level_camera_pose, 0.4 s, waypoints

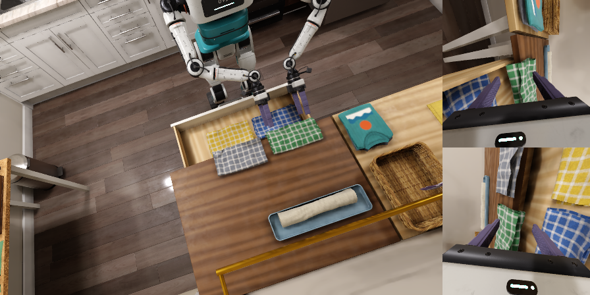R 92 1162 545, 26 50 -83, -16 87 47, 92. L 278 1162 605, 27 50 -82, 15 -86 -48, 92. Base. Camera 1976, -13 93 34, 99 14 0
R523790386526550417484587547092 L569790401527550418515414452092 B500500500

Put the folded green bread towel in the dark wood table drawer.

R527795375526549417485587547092 L573795390
